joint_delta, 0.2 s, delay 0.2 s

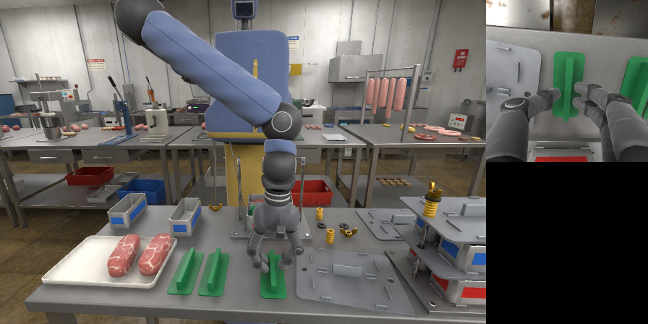R joints 101 -3 -127 87 -55 13 -94, 738 157 41, 0 -3 -100, 8 -100 3, 22, tips 0 -23 176, 15 22 178, -15 22 178. Torso joints 795. Base. Camera 1257 168 485, -94 -15 -31, -15 99 -2

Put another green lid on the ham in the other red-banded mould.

R493499496496503494499501t500501500i500501500m500500500
